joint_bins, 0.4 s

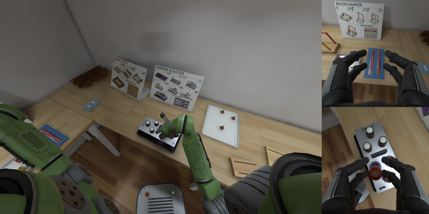R joints -20 -48 76 95 151 116 -145, 423 -31 152, 38 31 -87, 63 -78 0, 27, tips 19 -21 146, 18 22 146, -18 22 147, -18 -22 147. L joints 51 -12 79 65 140 93 -107, 414 682 313, 35 74 -58, 91 -43 0, 40, tips 18 28 147, 18 -28 147, -18 -28 147, -18 28 147. Torso joints 755. Base. Camera 109 -2 738, 65 -3 -76, -5 -100 0

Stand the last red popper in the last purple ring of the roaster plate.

128 134 120 132 126 131 127 56 128 128 128 128 128 128 128 128 128 128 128 128 128 128 128 128 128 128 128 81 128 128 128 128 128 128 128 128 128 128 128 128 128 128 128 128
